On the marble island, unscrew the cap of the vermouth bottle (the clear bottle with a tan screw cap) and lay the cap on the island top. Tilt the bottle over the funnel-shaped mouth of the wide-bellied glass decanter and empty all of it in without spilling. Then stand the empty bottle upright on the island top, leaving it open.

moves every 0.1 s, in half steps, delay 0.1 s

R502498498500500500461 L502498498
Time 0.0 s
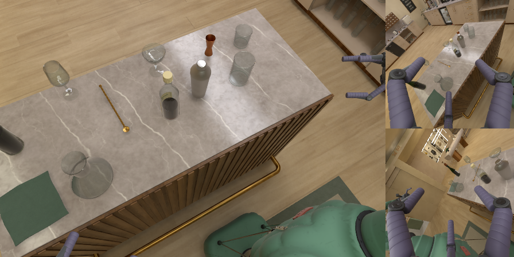C565 R598629347402520508514533593102e669558279 L466620248513539591599500486102e535556201

R498498498498498498500 L505504505500500502500
R489500498497492496500 L507514517503500504500
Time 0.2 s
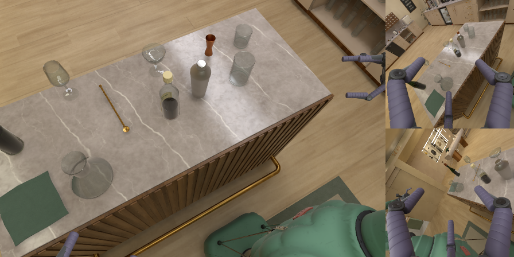C565 R598629347402520507514534593100e669558279 L466620248513540591599500486102e535556201

R476502500492484491500 L512532543506500509500
R462506501489474486500 L514552566509500515500
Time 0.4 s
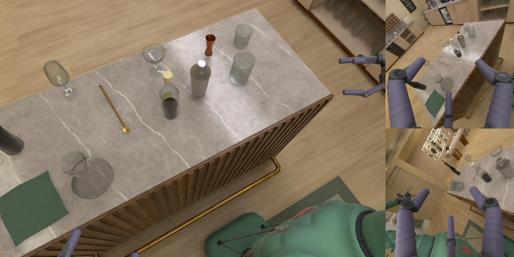C565 R596629347403522503511535593068e669559281 L467623251513538591599502485102e535556201

R448508504484468481500 L518568588512502520500
R441512501483466477500 L523576600512502522500
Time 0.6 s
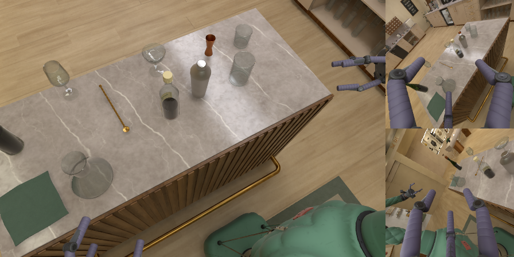C565 R592630347404527493504539592063e668559286 L468629258511536593599508485102e533557201

R437514502483466475500 L523580603512500522500
R437516500487466472500 L523580603512500522500
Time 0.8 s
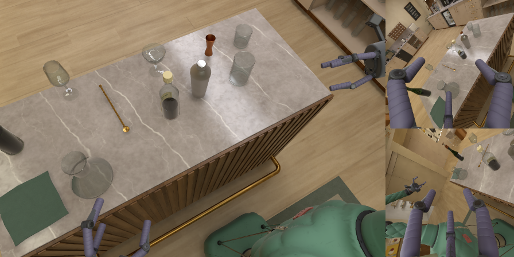C565 R588631348407532484499542591063e667560289 L469634266510534594598513485102e532558201

R435518500488468468500 L523582603512500522500
R435518502489470465500 L523582603512500522500
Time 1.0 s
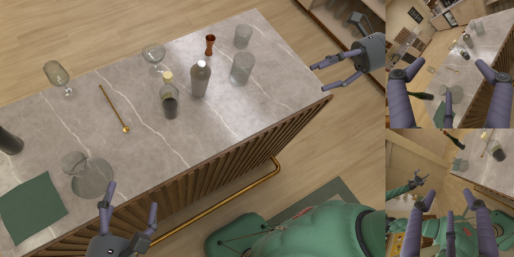C565 R582633348412539473494547588063e665561295 L471641275508531595597520485102e528560202

R433520502493472463500 L524582605512500522500
R434522504495474462500 L522580606512500520500
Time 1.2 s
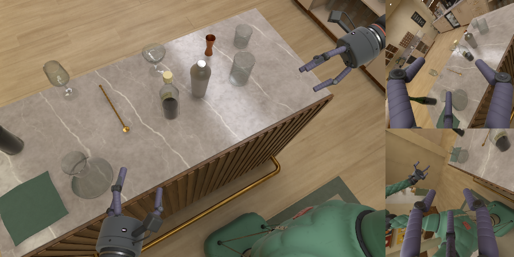C565 R574635349422550462490551585063e658563304 L473650287506527596595529486102e519566205

R432524505499476460500 L522580606512500520500
R432526505503478459500 L522580606512500520500
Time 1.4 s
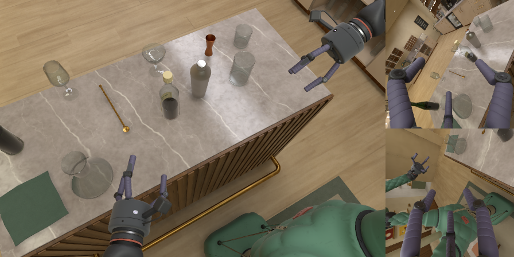C565 R568638349432558455490553584063e652565309 L475657296505524597593535487102e513571209

R430526505506480458500 L522580606512500520500
R430530505510484457500 L520578608512500520500
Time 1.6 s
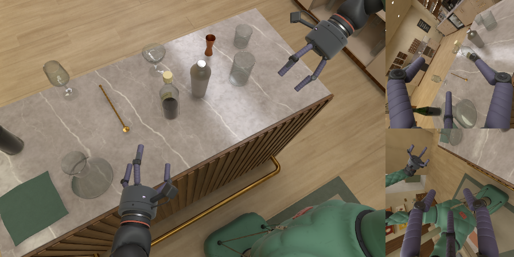C565 R562640350443567452491553584063e645567313 L477665306504520598590541488102e507577215

R430530507514486457500 L520578608512500520500
R430534507519490458500 L520578608512500520500
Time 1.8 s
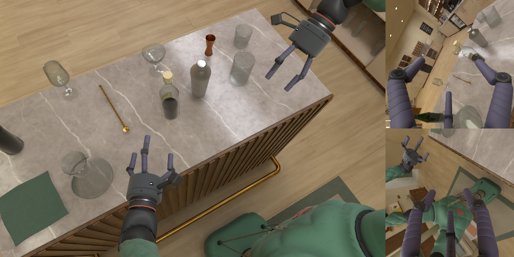C565 R556643351455576452494551586063e637569316 L478672316504517598588547489102e501584222

R428534509523492459500 L520578608512500520500
R428536509528494462500 L521576610512498518500
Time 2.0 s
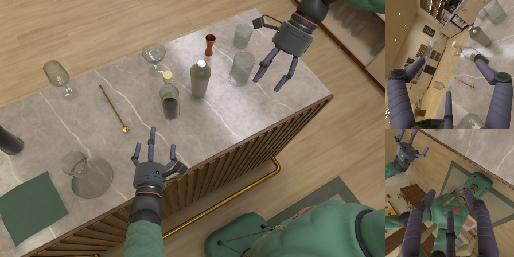C565 R551646351464582455497548588063e633570317 L479677323503515599586551490102e499588226

R429538511530496464500 L521574610512498518500
R429540511533500467500 L522574610512500518500
